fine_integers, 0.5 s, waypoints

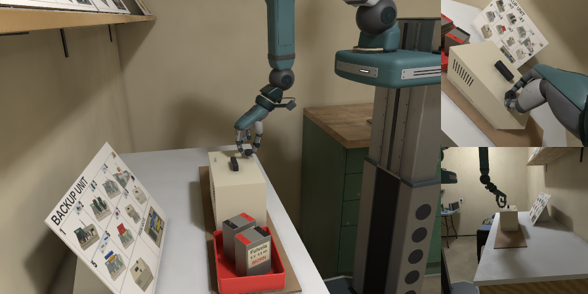R 481 30 196, 0 0 -100, 100 4 0, 8, tips 15 32 124, 16 65 125, 7 45 63. Camera 785 1007 587, -20 -92 -35, -97 23 -5
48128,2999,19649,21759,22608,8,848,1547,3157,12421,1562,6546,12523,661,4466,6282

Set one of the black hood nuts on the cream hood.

48156,3023,18579,21742,22650,60,0,1611,4401,12112,1700,5361,12145,662,4469,6273
